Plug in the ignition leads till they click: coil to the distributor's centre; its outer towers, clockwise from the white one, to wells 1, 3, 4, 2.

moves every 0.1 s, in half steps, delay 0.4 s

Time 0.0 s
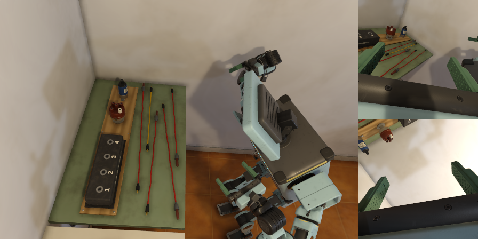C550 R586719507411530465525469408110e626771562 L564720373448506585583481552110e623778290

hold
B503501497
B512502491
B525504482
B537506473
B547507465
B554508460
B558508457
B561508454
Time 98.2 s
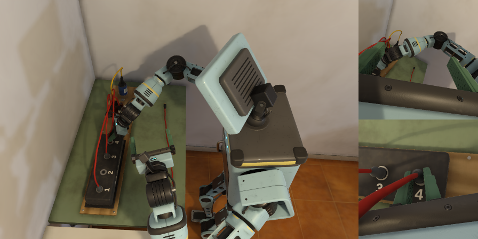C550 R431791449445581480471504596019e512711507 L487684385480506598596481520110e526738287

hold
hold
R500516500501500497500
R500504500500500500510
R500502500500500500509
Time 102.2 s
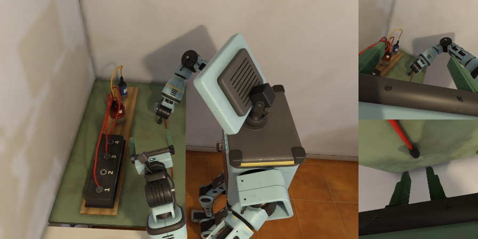C550 R501805531503560580400499504028e534720533 L486684385480506598596481521110e526738287

R501510506502500499503
R503520512e505518501
R503530517503498501500e511528503
R504534521504498500500e506528499
R502534520
R499530514e504522500
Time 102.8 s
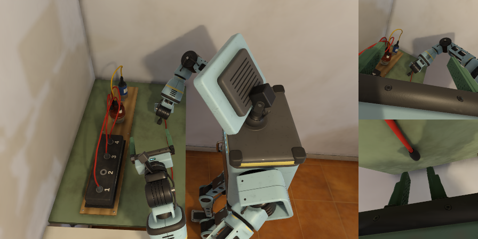C550 R501807531504560580400500504031e533722533 L487684385480506598596481521110e526738287

R499522510e508520502
R502516508e508516502
R500508504
hold
hold
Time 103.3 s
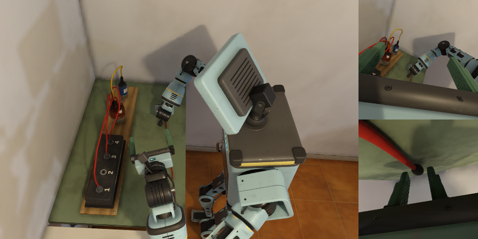C550 R501816536503558582400500504031e535728533 L486684385480506598596481521110e526738287

R502506503498500501469
hold
R499506503
hold
hold
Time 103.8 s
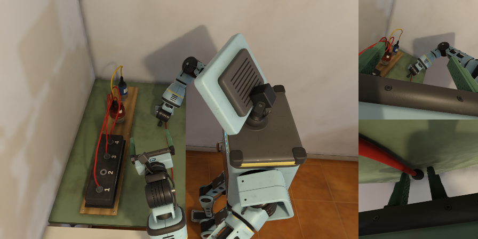C550 R501817537503557582400500504031e536730533 L487684384480506598596481521110e526738287

hold
hold
R496486500499500503500
R493466500499498505500
R481442495495498519500
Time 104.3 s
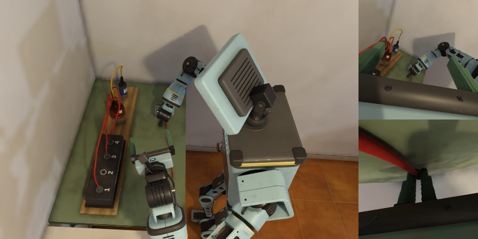C550 R502817537504558582400500504010e536730533 L487684384480506598596481520110e526738287

R468432486493500535500
R454430481488502547500
R444436480484502554500
R436438480479502557500
R435436478473502556500
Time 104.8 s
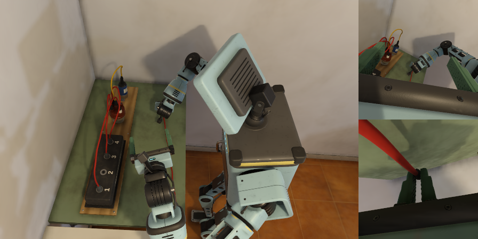C550 R499808536496560580401489503010e539726536 L486684385480506598596481520110e526738287

R436436476468502552500
R441440475463504548500e531478516
R445452475459506544500e530482515
R449466477455506541500e532490514
R454478479452506536500
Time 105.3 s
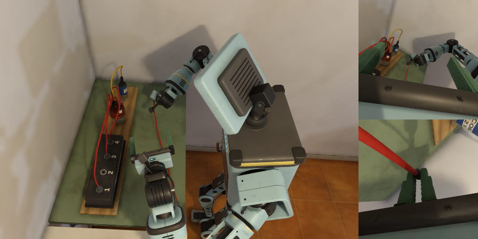C550 R482790530466566567419444514010e548720543 L486684385480506598596481520110e526738287

R457486479447508532500
R459490478443510525500
R460492477441510519500
R461492474442512512500
R459490475440514506500
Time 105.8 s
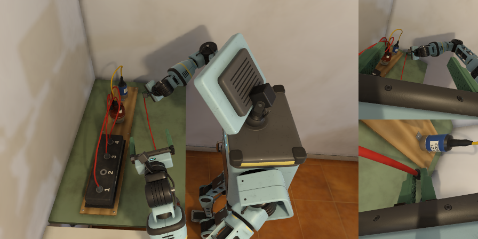C550 R468779523443571541446430547010e556716546 L487684385480506598596481520110e526738287

R459490475442514500500
R462490476443514495500
R459492475449514493500e470492490
R455496476460512492500
R450502479474508492500
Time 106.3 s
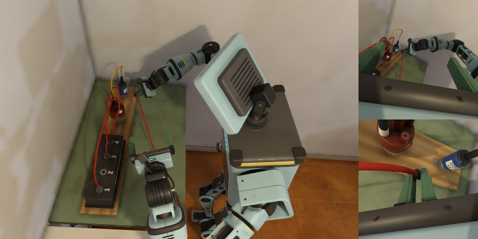C550 R457776516437577507462462584010e559716547 L486684385480506598596481521110e526738287

R450506483488504496500
R462506488496500498500
R476504491497500499500
R491502496
hold
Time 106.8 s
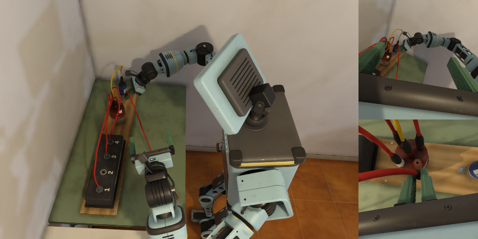C550 R444775510442580484471498596010e549715543 L486684385480506598596481521110e526738287

R500500500
hold
hold
hold
hold
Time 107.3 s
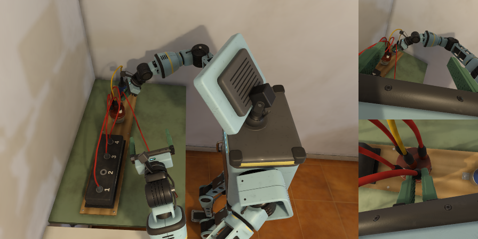C550 R440775509442580483471500596013e544716540 L486684385480506598596481521110e526738287

hold
hold
hold
hold
hold
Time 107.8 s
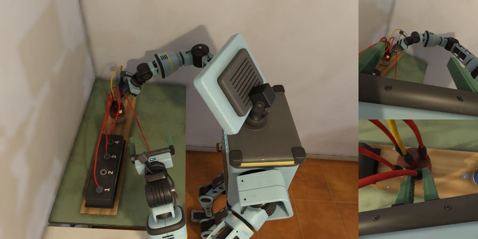C550 R440775508442580483471500596015e544716540 L486684385480506598596481521110e526738287

R496508498
R492516495
R495516496
R499512498
R500512500
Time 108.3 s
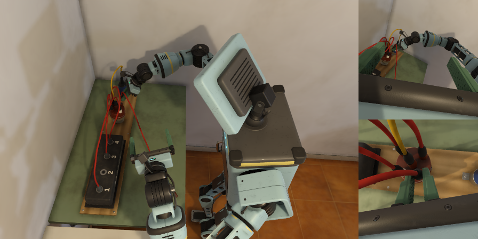C550 R440776508442580483471500596016e544716540 L486684385480506598596481521110e526738287

R500514500
R500518500
R500526500
R503534501
R504534500
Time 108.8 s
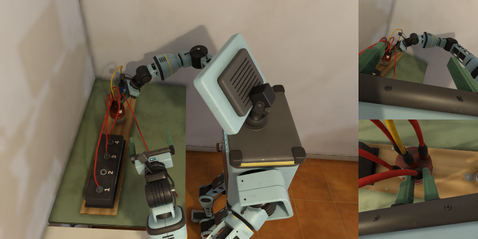C550 R439780508442580483471500596016e542718539 L487684385480506598596481521110e526738287

R504528500
R504528500
hold
hold
hold
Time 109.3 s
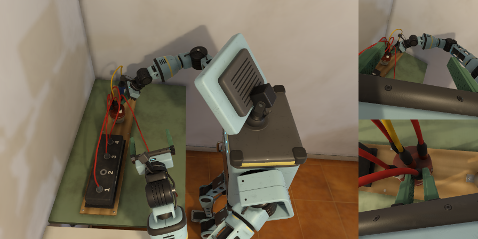C550 R438782508440578483471499596016e542719539 L487684384480506598596481520110e526738287

hold
hold
hold
R504532500
R504536500
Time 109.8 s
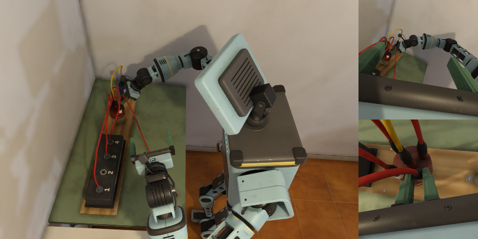C550 R438782508440578483471499596016e542719539 L487684384480506598596481521110e526738287

R504534500
hold
hold
R502516499500500496500
R500504500499500498510
R500500500500500500500
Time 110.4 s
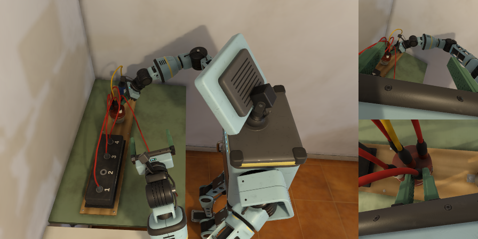C550 R438783508440578483471500596016e542720539 L487684384480506598596481520110e526738287

hold
hold
R503500501
R511500503
R525496503499500498500e519488512
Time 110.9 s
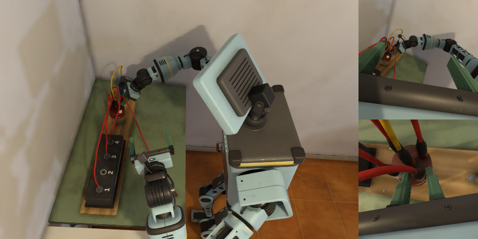C550 R438783508440578483472500596026e542720539 L486684385480506598596481521110e526738287

R545490496493502497500
R560490483484506496500
R565498449469512491500
R563506415457516486500
R559510397451518481500
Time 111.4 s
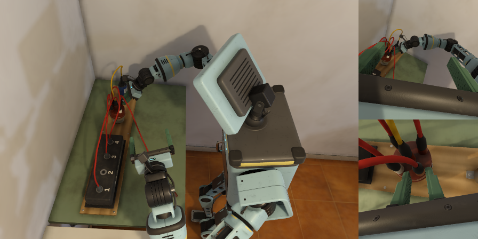C550 R442782508440578482472501596026e545719541 L486684385480506598596481521110e526738287

R558510388448518475515
R559510389449518470500e496504498
R560510391452518466500e487504494
R559510392456516461500
R561516393460514457500
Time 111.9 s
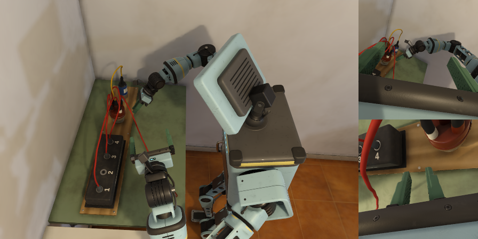C550 R460782489447576462488537592026e554719545 L487684385480506598596481520110e526738287

R559514392462514453500
R557520398466514451500
R555526401472514449500e455520471
R555530401476512445500e448522464
R555530401482510443500e445526459
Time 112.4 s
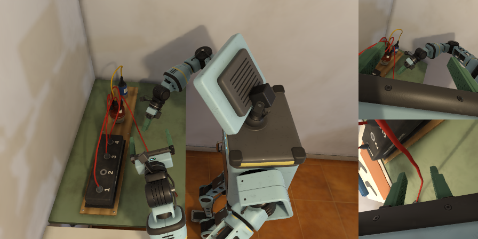C550 R477784459466571438523570568041e550722544 L487684385480506598596481520110e526738287

R555530406485510441500e446530453
R556530408490510441500
R556528410497508441500
R554530411502506441500
R550528416504506444500
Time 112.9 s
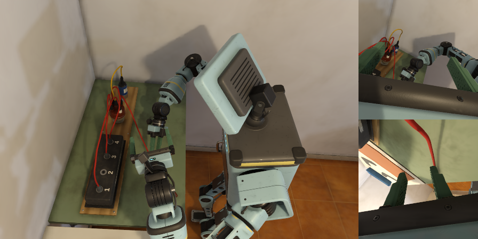C550 R493791432495566425566559547041e538728535 L486684385480506598596481521110e526738287

R544534429506506452500e458528434
R532536445507504465500
R518530468505502481500
R511522487502500492500
R502512496501500497500
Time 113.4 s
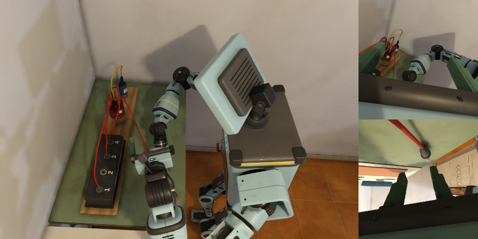C550 R508799408526560424590514541041e523737518 L486684385480506598596481521110e526738287

hold
R500500500
hold
R500502500
R502510496
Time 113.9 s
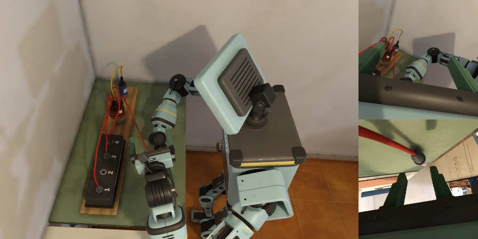C550 R511805402533559426591500541041e519742508 L487684385480506598596481521110e526738287

R508518493497500499500
R510526489
R509530488
R507532489
R505528490
R505520490
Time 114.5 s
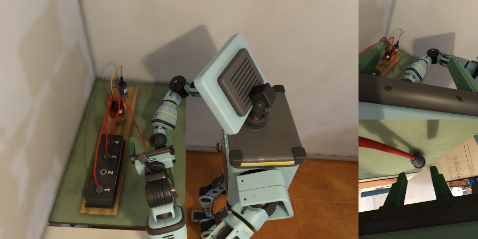C550 R512808401533558425591500540041e519744508 L486684385480506598596481521110e526738287

R501514495
R501508497
hold
hold
R501504497500500500460
